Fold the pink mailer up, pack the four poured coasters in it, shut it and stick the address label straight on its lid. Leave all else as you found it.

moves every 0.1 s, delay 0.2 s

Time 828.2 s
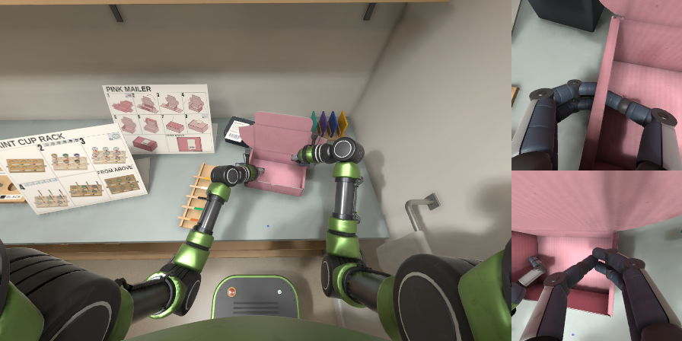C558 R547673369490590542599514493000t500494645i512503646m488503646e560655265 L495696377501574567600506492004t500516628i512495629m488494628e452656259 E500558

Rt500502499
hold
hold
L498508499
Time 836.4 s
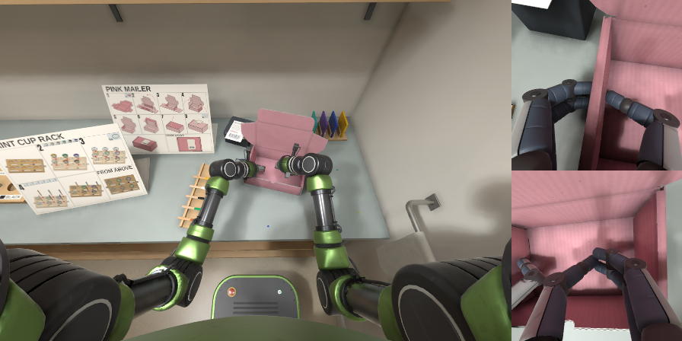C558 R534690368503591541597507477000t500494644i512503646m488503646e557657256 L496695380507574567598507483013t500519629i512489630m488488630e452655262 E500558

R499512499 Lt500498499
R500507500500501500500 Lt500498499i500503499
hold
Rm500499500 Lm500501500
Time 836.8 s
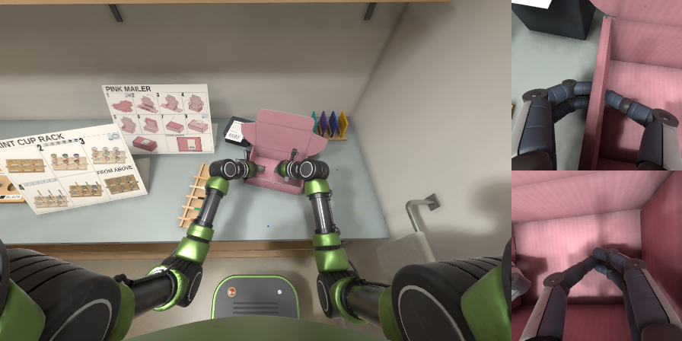C558 R534695368503591541597507476000t500494644i512503646m488503646e557657255 L496696380507574567598507483012t500518629i512489630m488488630e453655262 E500558

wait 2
L501499502500502500500t500496498i500505497m500502499
L501499504500504500500
L501498506500506500500m500503499
L501498506500506499500t500497499i500506497m500503499
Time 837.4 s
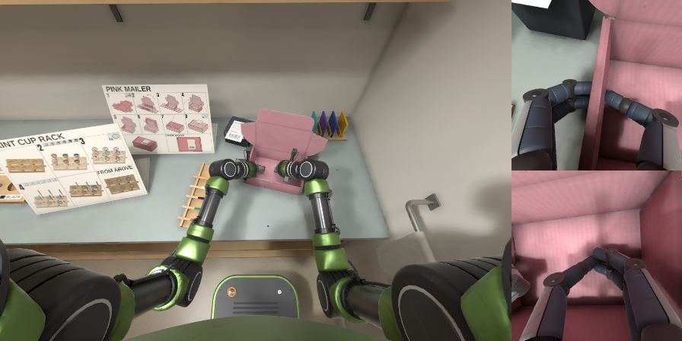C558 R534695368504591541597507476000t500494644i512503646m488502645e557657256 L496696380507574567598507482011t500517629i512490630m488489630e453655263 E500558

L501498505t500497499i500506496m500503499
Lt500496498i500506496m500503499
hold
Lt500496498i500507496m500503499
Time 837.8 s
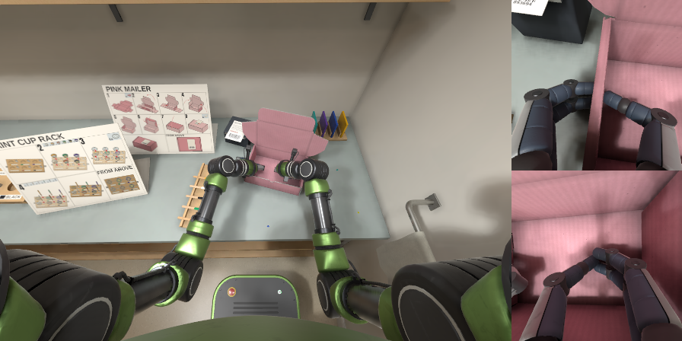C558 R534695368504591541597507476000t500494645i512503646m488502645e557657256 L497695382511574566597506477008t500515628i512491629m488490630e453655265 E500558

Lt500497499
Lm500503499
Li500507496
Lt500497499m500503499
hold
L500499499
hold
Lm500503499
Li500507495
L500500499
L500501500
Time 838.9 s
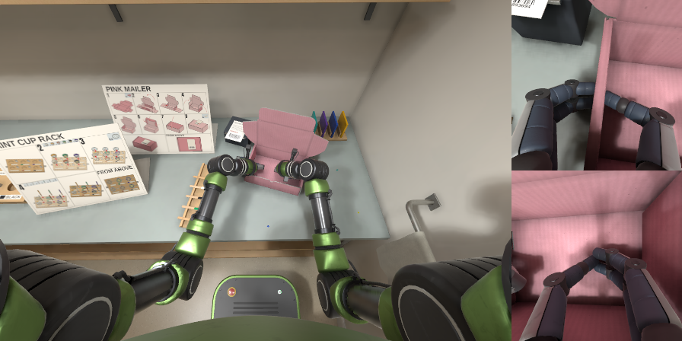C558 R534695368504591541597507476000t500494645i512503646m488502645e557657256 L497696382511574566597506477005t500514628i512492629m488492630e453655266 E500558

L500503500
L501504500t500497499
L501505500
L501505500
hold
L500505500
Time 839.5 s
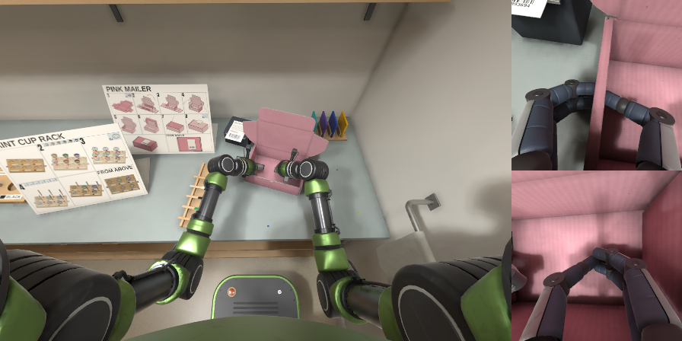C558 R534695369504591541597507476000t500494645i512503646m488502645e557657256 L497696383511574566597506477005t500514628i512492628m488492630e453655266 E500558

hold
hold
hold
L501507501
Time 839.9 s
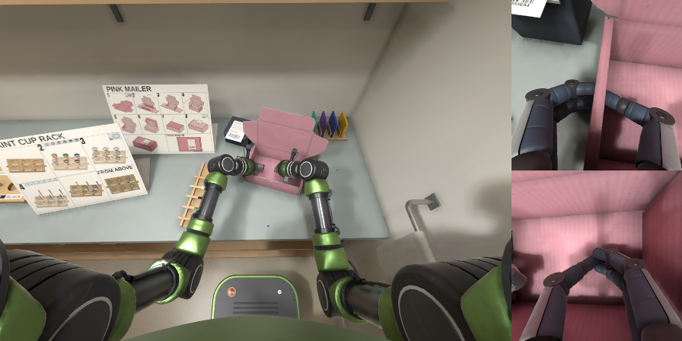C558 R534695369504591541597507476000t500494645i512503646m488502645e557657256 L497696383511574566597506477005t500514628i512492628m488492630e453655267 E500558

L501508501
L501509501
L501510501
L501512502
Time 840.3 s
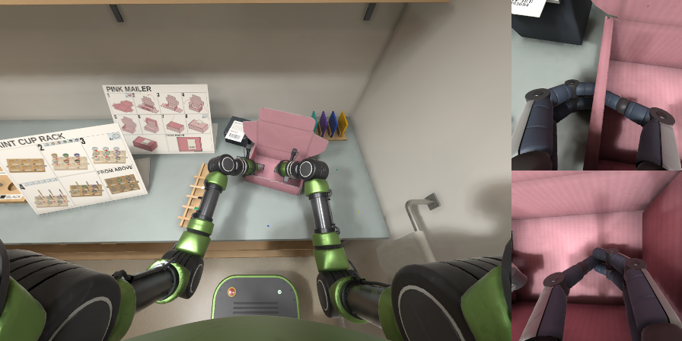C558 R534695369504591541597507476000t500494645i512503646m488502645e557657257 L497696383511574566597506477005t500514628i512492628m488492630e453655267 E500558

L501512502t500496498i500504500m500504498
L501512502
L501512502501501500500
hold
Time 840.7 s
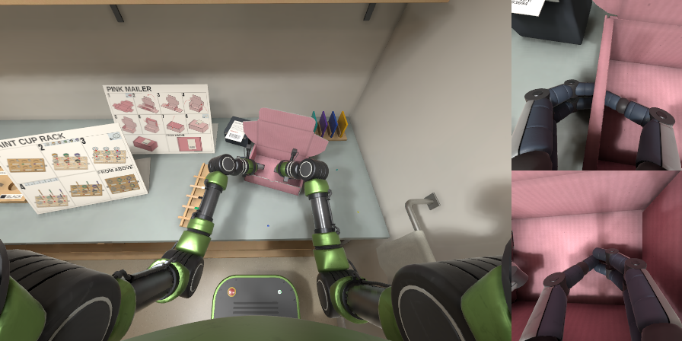C558 R534695369504591541597507476000t500494645i512503646m488502645e557657257 L497696384511575566597506477005t500513627i512492629m488492630e453655268 E500558

hold
hold
L500512502
L500514502
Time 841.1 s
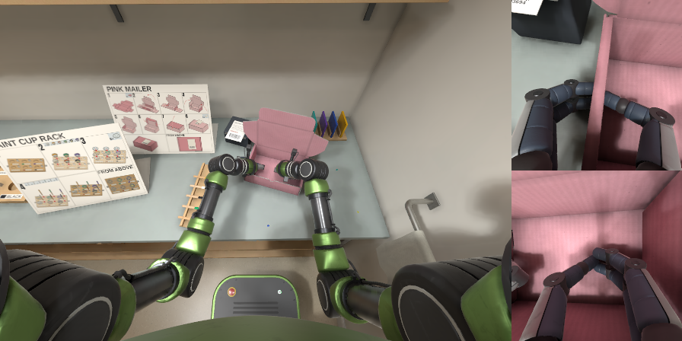C558 R534695369504591541597507476000t500494645i512503646m488502645e557657257 L497697384511575566597506476005t500513627i512491629m488491630e453654268 E500558

L501515503
L501517503
hold
hold
hold
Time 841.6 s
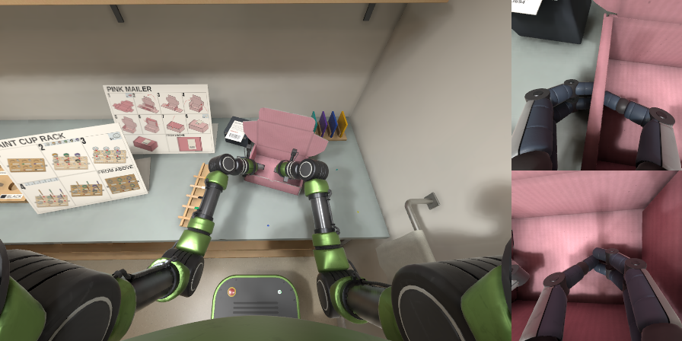C558 R534695369504591541597507476000t500494645i512503646m488502645e557657257 L497697384511575565597506477005t500513627i512491629m488491630e453654269 E500558

L500514502
L500511502
Rt500501500 L500508501
L500506501
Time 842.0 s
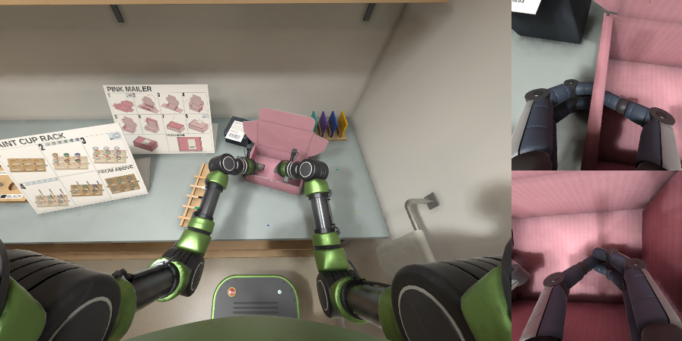C558 R534695369504591541597507476000t500494645i512503646m488502645e557657257 L497697384511575565597506476005t500513627i512491629m488491630e453654269 E500558

L500506500
Rm500501500
hold
hold
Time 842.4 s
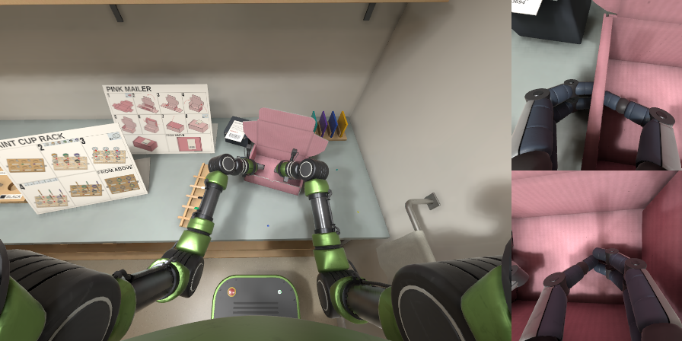C558 R534695368504591541597507476000t500494645i512503646m488502645e557657256 L497696383511575565597506476005t500513627i512491630m488491630e453655268 E500558

hold
Rm500500501 L500504500t500498499i500503499m500502499
L500502499t500500499i500501500m500501500
L499500499t500502500i500499500m500499500
L499498499t500503500i500497500m500497500
L499497498t500504500i500496499m500496499
L499497498t500508501i500489500m500489500
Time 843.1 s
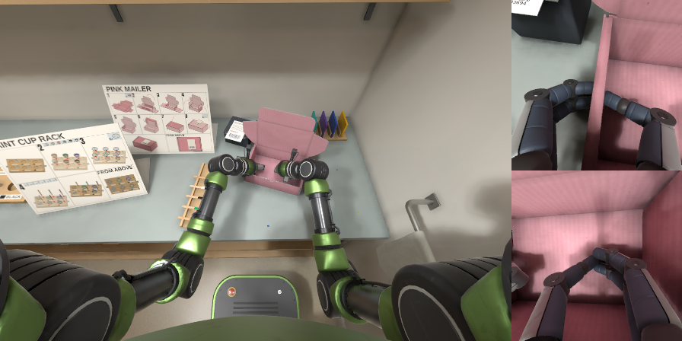C558 R534695368504591541597507476000t500494645i512503646m488501645e557657256 L497696383511575566597506476009t500515627i512490630m488490630e453655267 E500558

Rm500501501 Lt500517502i500481500m500481500
Rt500501499 L500496498t500518507i500479504m500479504
L498486498t500513505
L497474496t500506503
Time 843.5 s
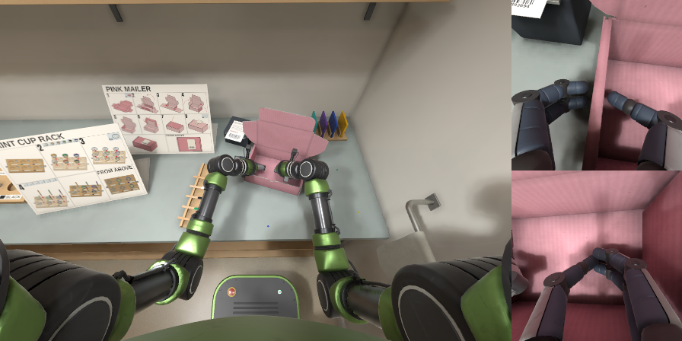C558 R534695368504591541597507476000t500494645i512503646m488501645e557657256 L497695382512574566597506476038t500529630i512474631m488474631e453655266 E500558

L495464495
L495459494498500500500
L496456494492501499500
L498455494484503498500
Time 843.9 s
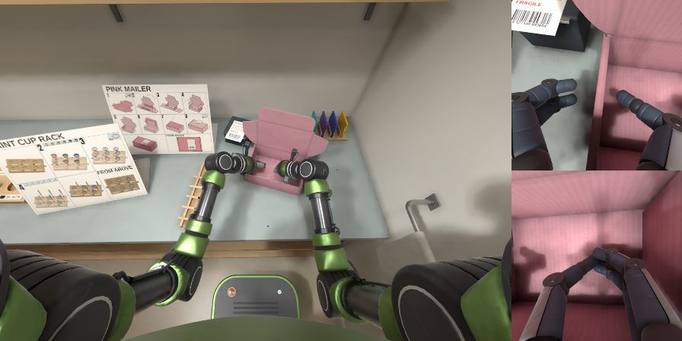C558 R534695368504591541597507476000t500493644i512503646m488501645e557657256 L496686381512574566597506476052t500535633i512466633m488466634e452655265 E500558

L499457494477504496500
L500460494474504496500
L500471495480503497500
hold
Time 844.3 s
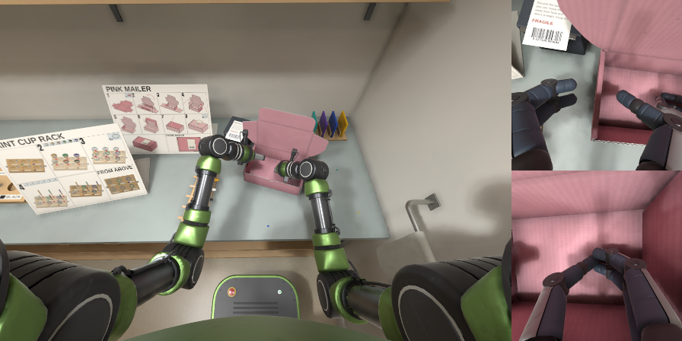C558 R534695368504591541597507476000t500493644i512503646m488501645e557657256 L495673379517585550596497472053t500535633i512466633m488466634e454652275 E500558

L499493497494501499500
hold
hold
hold
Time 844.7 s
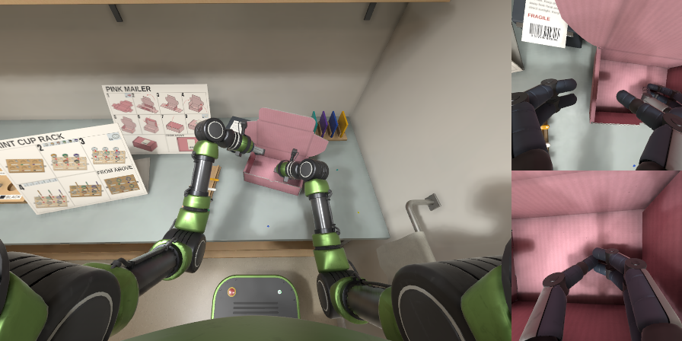C558 R534695368504591541597507476000t500493644i512503646m488501645e557657255 L495669378519589541596493471053t500535633i512466633m488466634e454650280 E500558

hold
Lt500506505i500495505m500495505
Lt500518511i500482511m500483511
Lt500531513i500472513m500472513
Lt500532508i500468508m500468508
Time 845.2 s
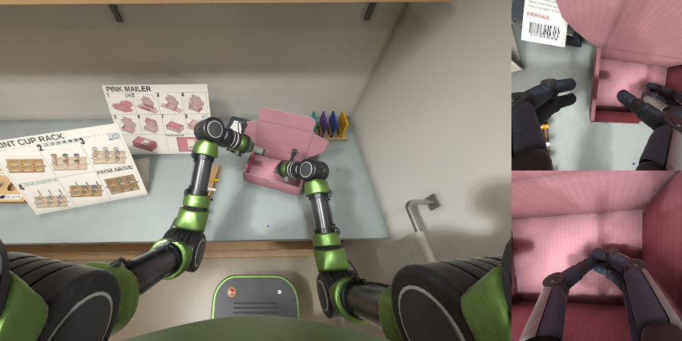C558 R534695368504591541597507476000t500493644i512503646m488501645e557657255 L495669378519590540596493471065t500542638i512460638m488460639e454650281 E500558

Lt500521503i500480504m500479504
Lt500512499i500488500m500488500
Li500495500m500495500
hold
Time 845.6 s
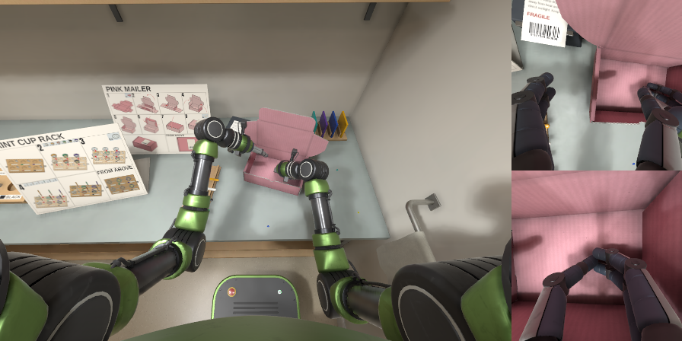C558 R534695368504591541597507476000t500493644i512503646m488501645e557657255 L495669378519590540596493471126t500573646i512429647m488428647e454650281 E500558

Lt500496500i500504500m500504500
Lt500495500
Lt500495500
Lt500496499i500504499m500503499
Lt500495500i500504500m500503500
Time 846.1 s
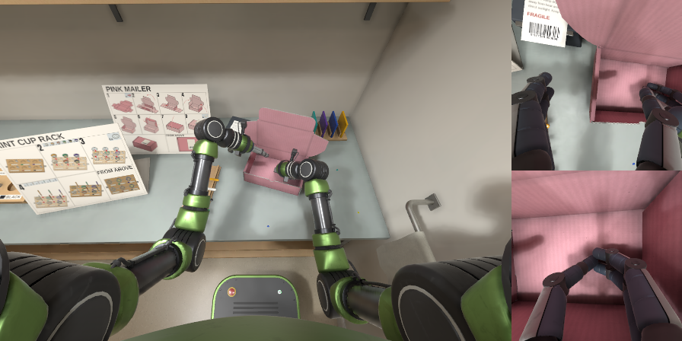C558 R534695368504591541597507476000t500493644i512503646m488501645e557657255 L495669378519590540596493471121t500570646i512432647m488432647e454650281 E500558

Lt500495500i500504500m500504500
Lt500494500i500505500m500504500
Lt500495500m500504500
Lt500495500i500505500m500504500
Lt500495500i500504500m500504500
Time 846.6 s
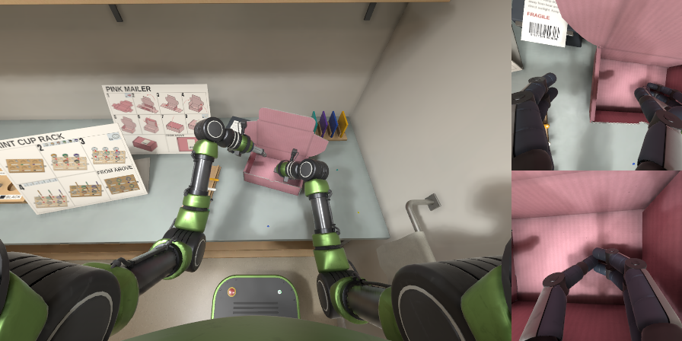C558 R534695368504591541597507476000t500493644i512503646m488501645e557657255 L495669378519590540596493471110t500564646i512437647m488436647e454650281 E500558

Lt500495500i500505500m500504500
Lt500495500i500505500m500504500
Lt500495500i500505500m500504500
Lt500495500i500505500m500504500
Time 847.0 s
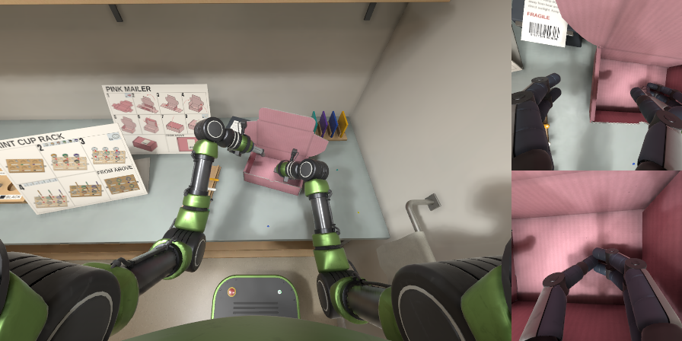C558 R534695368504591541597507476000t500493644i512503646m488501645e557657255 L495669378519590540596493471099t500558645i512442647m488441647e454650281 E500558

Lt500495500i500505500m500504500
Lt500495500i500505500m500504500
Lt500495500i500505500m500504500
Lt500495500i500505500m500504500
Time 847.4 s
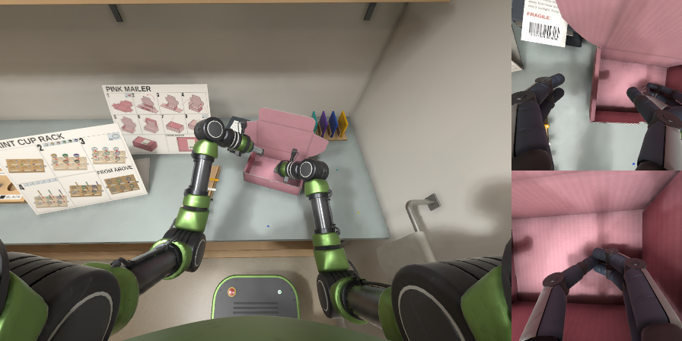C558 R534695368504591541597507476000t500493644i512503646m488501645e557657255 L495669378519590540596493471089t500552645i512448647m488445647e454650281 E500558

Lt500495500i500505500m500504500
Lt500495500i500505500m500504500
Lt500495500i500505500m500504500
Lt500495500i500505500m500504500
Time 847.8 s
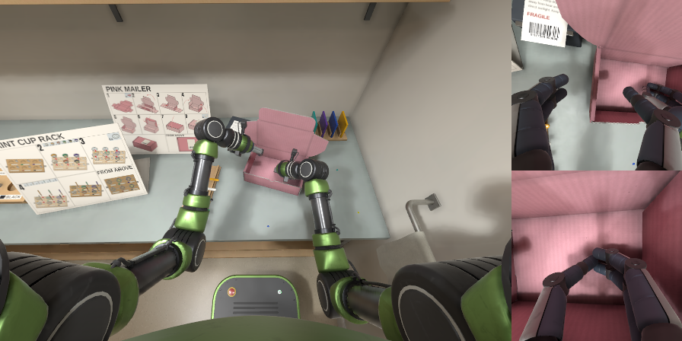C558 R534695368504591541597507476000t500493644i512503646m488501645e557657255 L495669378519590540596493471078t500547645i512453647m488449647e454650281 E500558

Lt500495500i500505500m500504500
Lt500495500i500505500m500504500
Lt500495500i500505500m500505500
Lt500495500i500505500m500505500
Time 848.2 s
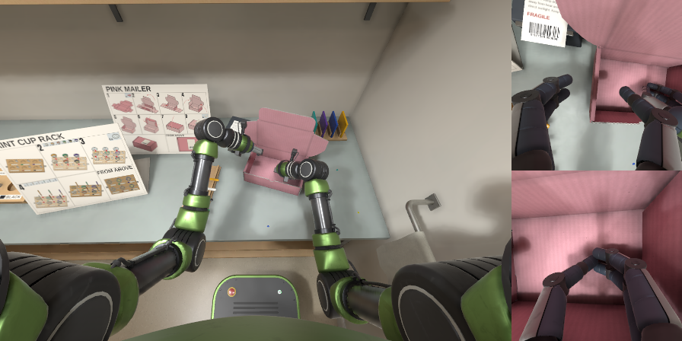C558 R534695368504591541597507476000t500493644i512503646m488501645e557657255 L495669378519590540596493471068t500541645i512459647m488454647e454650281 E500558

Lt500495500i500505500m500505500
Lt500495500i500505500m500505500
Lt500495500i500505500m500505500
Lt500495500i500505500m500505500
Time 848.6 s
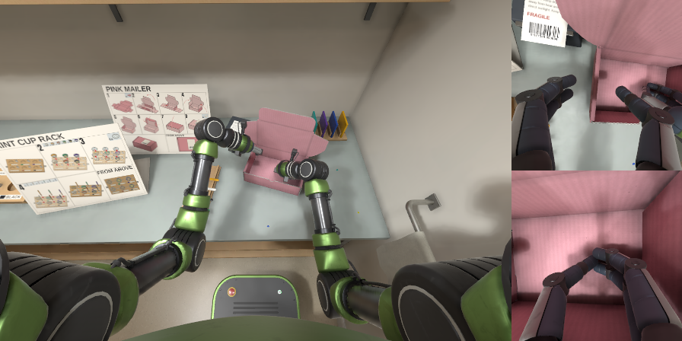C558 R534695368504591541597507476000t500493644i512503646m488501645e557657255 L495669378519590540596493471055t500535645i512465647m488460647e454650281 E500558

Lt500495500i500505500m500505500
Lt500495500i500505500m500505500
Lt500495500i500505500m500505500
Lt500495500i500505500m500505500
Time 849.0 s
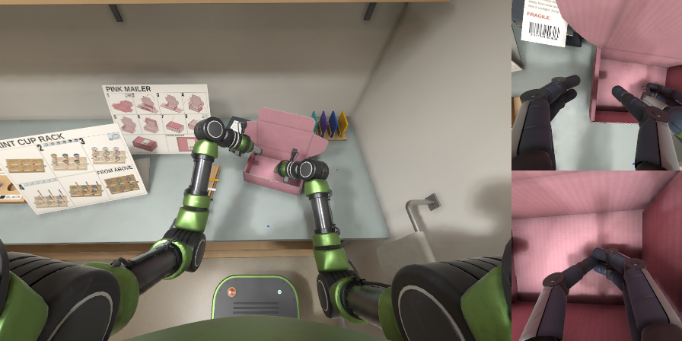C558 R534695368504591541597507476000t500493644i512503646m488501645e557657255 L495669378519590540596493471044t500529646i512470647m488465647e454650281 E500558

Lt500495500i500505500m500505500
Lt500495500i500505500m500506500
Rm500502501 Lt500495500i500505500m500506500
Lt500495500i500505500m500506500
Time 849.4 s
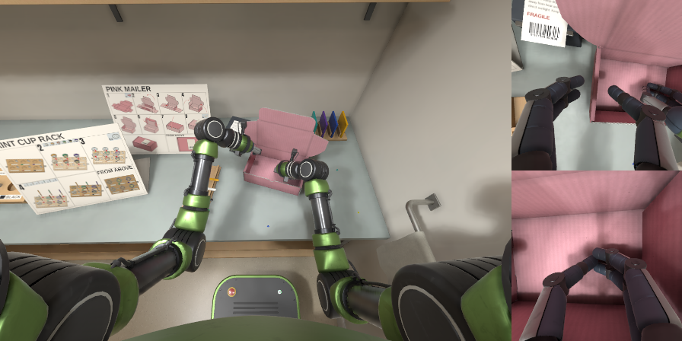C558 R534695368504591541597507476000t500493644i512503646m488501645e557657255 L495669378519590540596493471034t500524645i512475647m488470647e454650281 E500558

Lt500495500i500505500m500506500
Lt500495500i500505500m500506500
Lt500495500i500505500m500506500
Lt500495500i500505500m500506500
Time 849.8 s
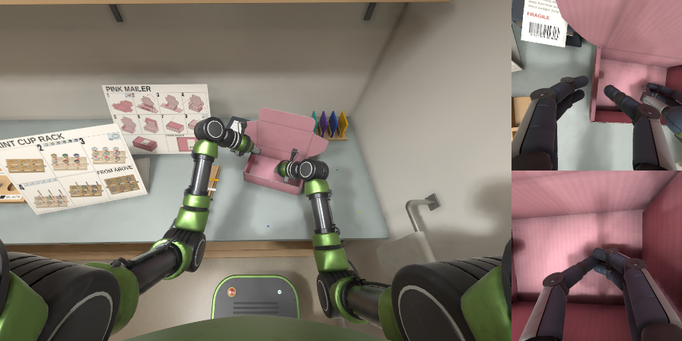C558 R534695368504591541597507476000t500493644i512503646m488502645e557657255 L495669378519590540596493471022t500518645i512481647m488477647e454650281 E500558

Lt500495500i500505500m500506500
Lt500495500i500505500m500506500
Lt500495500i500505500m500506500
Rm500501501 Lt500495500i500505500m500506500
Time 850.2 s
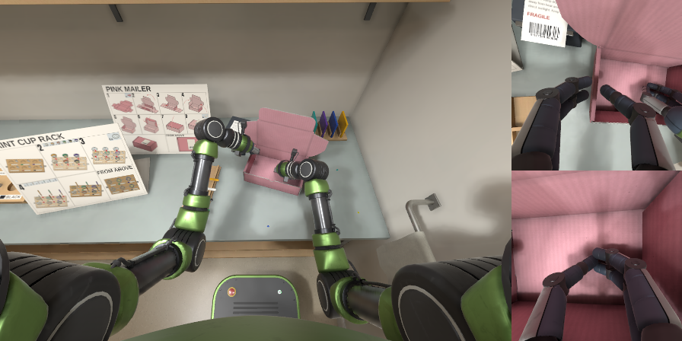C558 R534695368504591541597507476000t500493644i512503646m488502645e557657255 L495669378519590540596493471010t500512646i512486647m488483647e454650281 E500558

Lt500495500i500505500m500506500
Li500505500m500506500
Li500505500m500506500
Lt500497499i500503499m500503499
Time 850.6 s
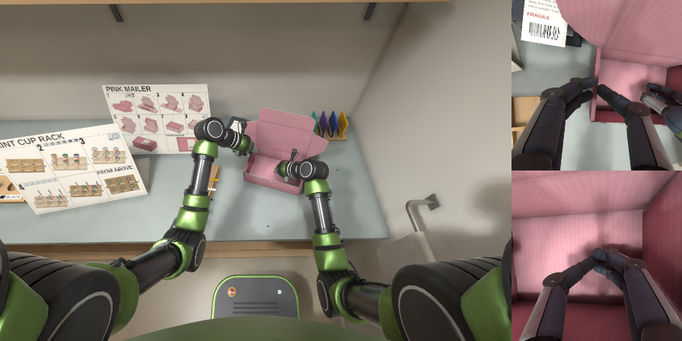C558 R534695368504591541597507476000t500493644i512503646m488502645e557657255 L495669378519590540596493471000t500506646i512492647m488490647e454650281 E500558

Lt500487493i500510495m500511495
Lt500482489i500515492m500514492
Lt500475484i500520489m500520489
Lt500482489i500515492m500514492
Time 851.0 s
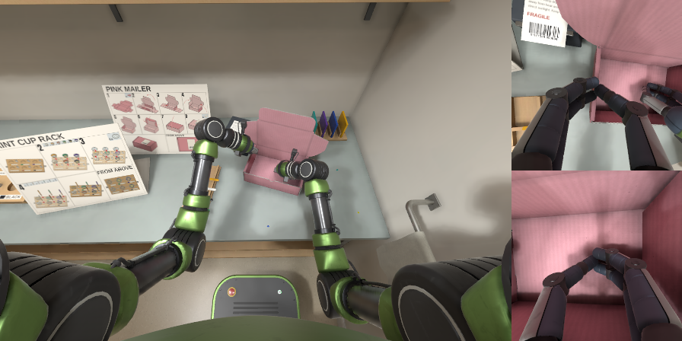C558 R534695368504591541597507476000t500493644i512503646m488501645e557657255 L495669378519590540596493471000t500502644i512496646m488495646e454650281 E500558

Lt500490494i500509495m500508496
Lt500498499i500504499m500503499
Lt500504502i500499501m500498501
Lt500503501i500499501
Li500499500
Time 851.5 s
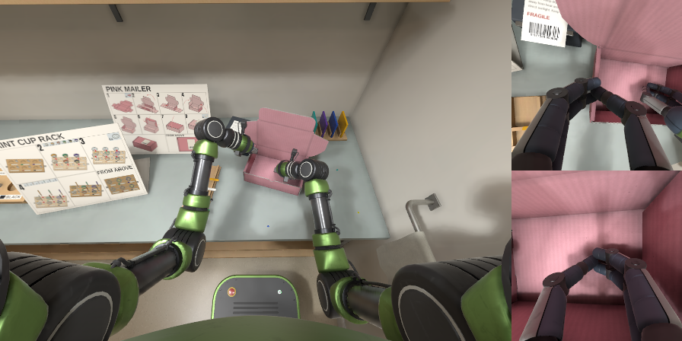C558 R534695368504591541597507476000t500493644i512503646m488501645e557657255 L495669378519590540596493471000t500501643i512497646m488496645e454650281 E500558

Lm500499500
hold
Lt500501500
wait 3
L501501499499501500500
L501502499497501499500
L501503499495501499500i500499500
L501503499495500498500
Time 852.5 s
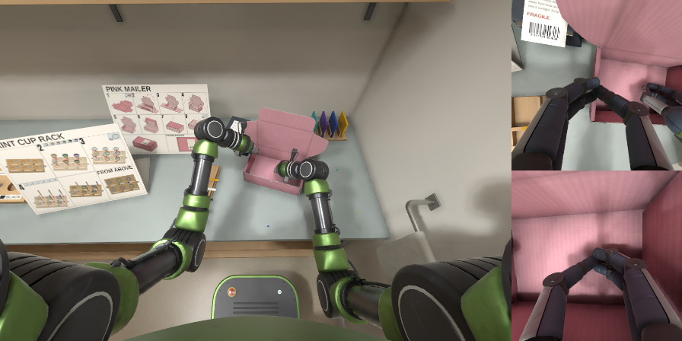C558 R534695368504591541597507476000t500493644i512503646m488501645e557657255 L495669378519590540595493471000t500503643i512496646m488495646e454650281 E500558

L501504499495500498500
L501504499495501498500m500501500
L501505499495501499500
L500505499495501499500
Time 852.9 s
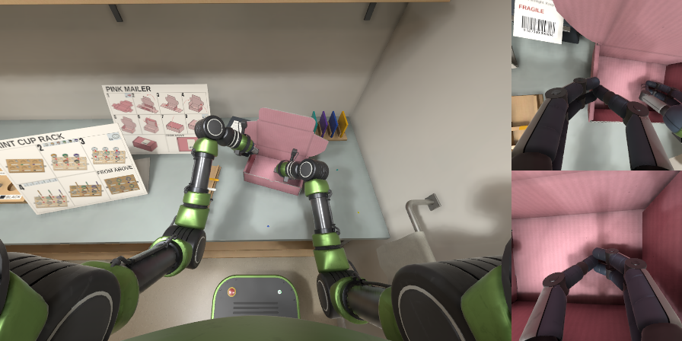C558 R534695368504591541597507476000t500493644i512503646m488501645e557657255 L496671378521591535595489471000t500503643i512495646m488495646e454649283 E500558

L500506499496500499500
L500506500
L500506499
L500506500
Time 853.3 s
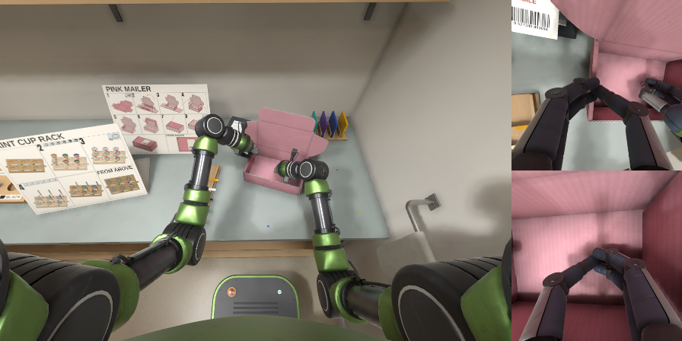C558 R534695368504591541597507476000t500493644i512503646m488501645e557657255 L496673377522593530595487471000t500503643i512495646m488495646e454648284 E500558

L500506499
L500505499
L500504499
hold
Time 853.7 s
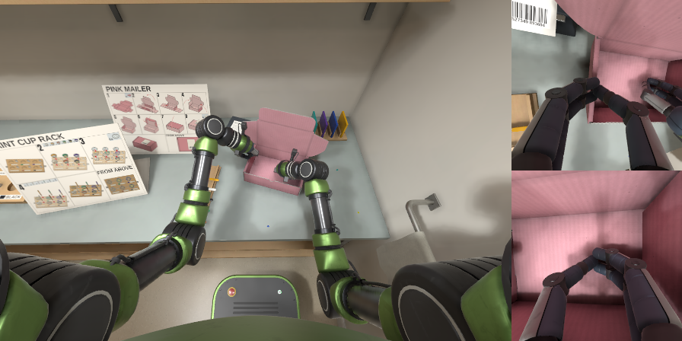C558 R534695368504591541597507476000t500493644i512503646m488501645e557657255 L496675377523593529595486471000t500503643i512495646m488495646e454649284 E500558

hold
hold
hold
hold
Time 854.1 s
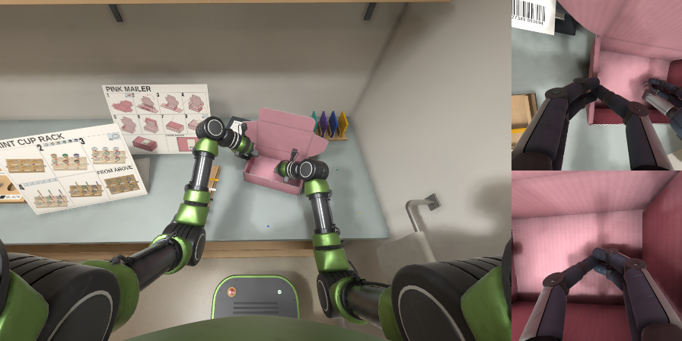C558 R534695368504591541597507476000t500493644i512503646m488501645e557657255 L496676377523593529595486471000t500503643i512495646m488495646e454649284 E500558

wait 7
L502500499
L504501498
L504504498
L503506498
L501507499
L501506500
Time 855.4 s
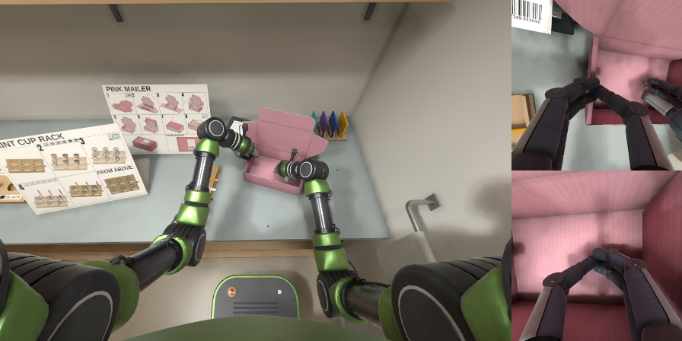C558 R534695368504591541597507476000t500493644i512503646m488501645e557657255 L497677377523593529595486471000t500503643i512495646m488495646e454649283 E500558

L501507500
L501509500
L501511501
L501513501
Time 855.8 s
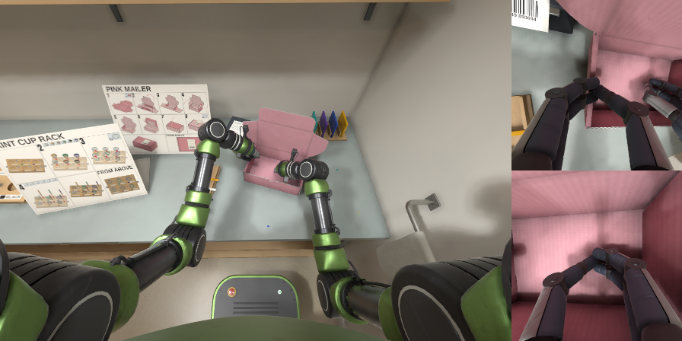C558 R534695368504591541597507476000t500493644i512503646m488502645e557657256 L497678378523593530595486471000t500504643i512495646m488497644e454649284 E500558

L501513500m500497502
Lt500501500
L501511499
Li500501500m500494504
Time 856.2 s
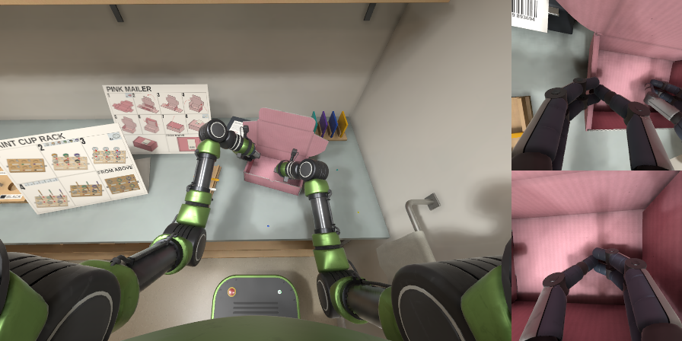C558 R534695369504591541597507476000t500493644i512503646m488502645e557657256 L498679378523593530595486471000t500505644i512495646m488500642e454649284 E500558

hold
hold
hold
Li500501500m500493504
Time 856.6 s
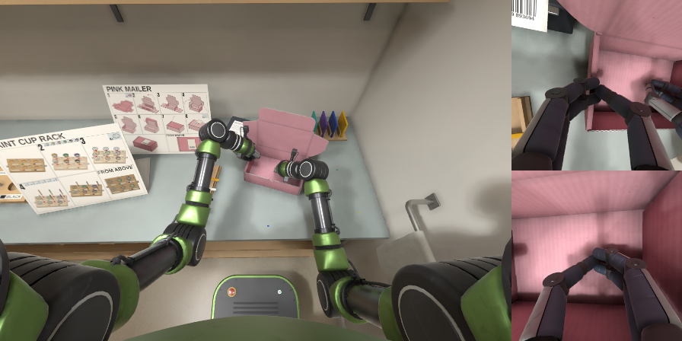C558 R534695369504591541597507476000t500493644i512503646m488502645e557657256 L498679378523593530595486471000t500506644i512495646m488500642e454649284 E500558

L501508499
L501504498
L501500498t500500499i500501500
L501497497m500493504
L503495496t500501500
L506494495
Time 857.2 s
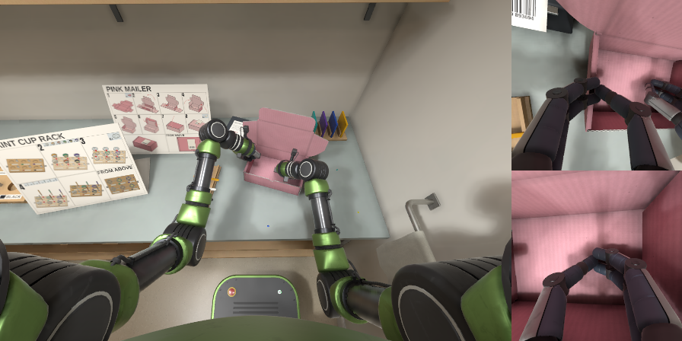C558 R534695368504591541597507476000t500493644i512503646m488501645e557657256 L498679378522593529595486471000t500506643i512496646m488499643e454649284 E500558

R500494498 L508492495
R501476497500502500500 L507487496t500491496i500508497m500505498
R503457495501504501500 L503482497t500480488i500517491m500516492
R506444492501505503500 L496479495503500499500t500473480i500523486m500522487
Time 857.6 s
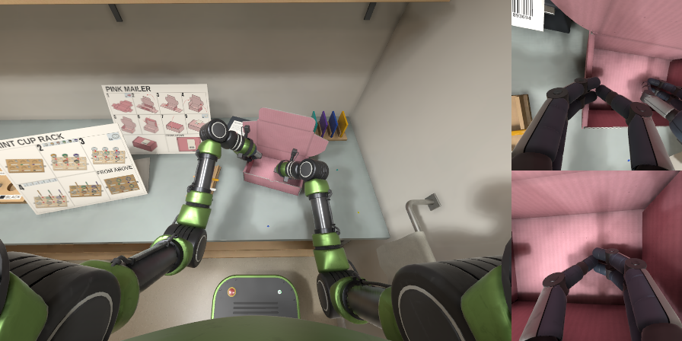C558 R534695368504591541597507476000t500493644i512503646m488502645e557657255 L499677376522593529595486471000t500507644i512496646m488494645e455649283 E500558

R513442486502504505500 L492480494505500498500t500480486i500518489m500517491
R524447480502503507500 L492486495t500489493i500511494m500510495
R528457478502502508500 L496492496503500499500t500496498i500505498m500504499
R522472483502501506500 Lt500502501i500500501m500499501
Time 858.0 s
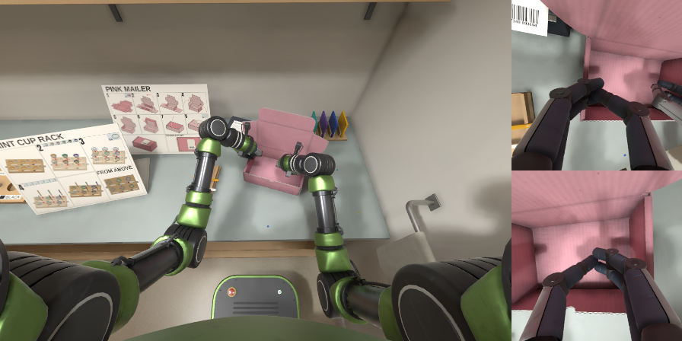C558 R536679365502591542595511472000t500493644i512503646m488503646e558657254 L498671375523592532595486471000t500499639i512502644m488499643e454650281 E500558

Rt500502500m500499500 Lt500507503i500495502m500495502
R505495496 Lt500507503i500495502m500494502
Lm500495502
Li500496501
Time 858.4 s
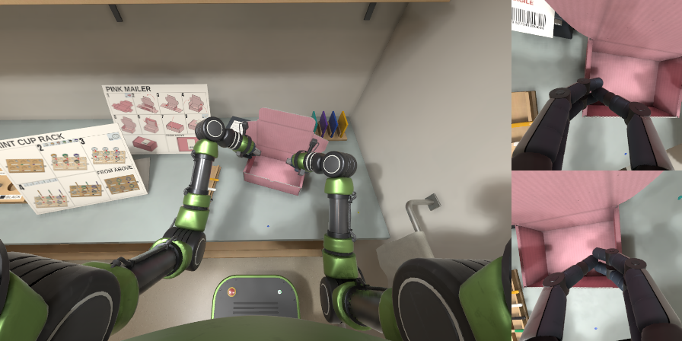C558 R543670361497590544594517471000t500494645i512503646m488503646e558657252 L498670375524591534595486471000t500502640i512499645m488497644e454650281 E500558

Lt500505502
Lt500510502i500497501m500498501
Lt500507502i500499501m500501501
Lm500502501
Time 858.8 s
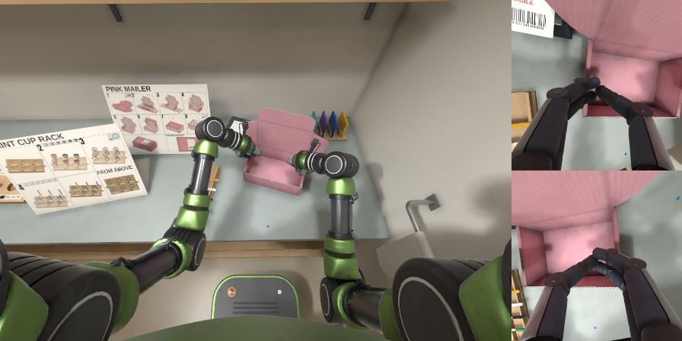C558 R543670361497590544594517471000t500494645i512503646m488503646e558657252 L498670375524591534595486471000t500508643i512495646m488493646e454650281 E500558

Lt500503501
Lt500501501i500501500
Lt500500501
Lt500498498i500506497m500506497
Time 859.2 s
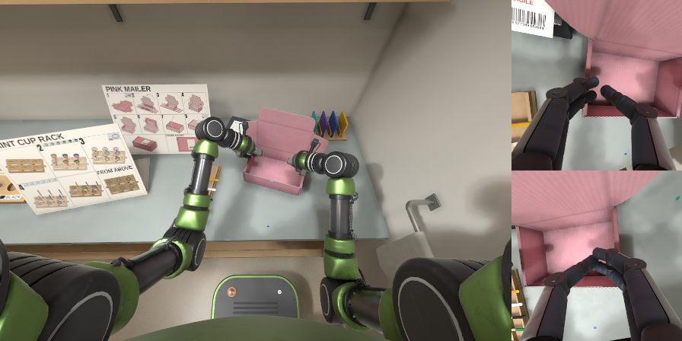C558 R543670361497590544594517471000t500494645i512503646m488503646e558657252 L498670375524591534595486471003t500515645i512495647m488494647e454650281 E500558

Lt500485492i500515492m500515492
Lt500474485i500522487m500523487
Lt500475484i500520487m500521487
R503501496500500501500t500498500i500503500m500503500 L497501498500500499500t500485491i500510493m500510493
R506502492501500502500t500488501i500513501m500513501 L494502496500499497500t500505501i500489501m500489501
